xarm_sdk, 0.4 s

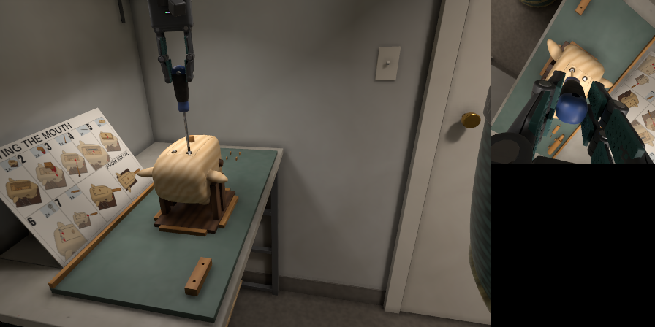R 709 -251 1226, -1 2 -100, 88 47 0, 31. Base. Camera 293 341 1329, 37 -83 -42, -92 -39 -4
arm.set_servo_cartesian([708.7, -251.0, 1226.4, -180.0, -1.4, 117.8])
arm.set_gripper_position(235)
base.move(0.0, 0.0, 0.0)

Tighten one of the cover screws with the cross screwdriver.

arm.set_servo_cartesian([712.6, -251.6, 1222.9, -179.6, -0.3, 68.2])
arm.set_gripper_position(0)
base.move(-0.1, 0.0, 0.0)
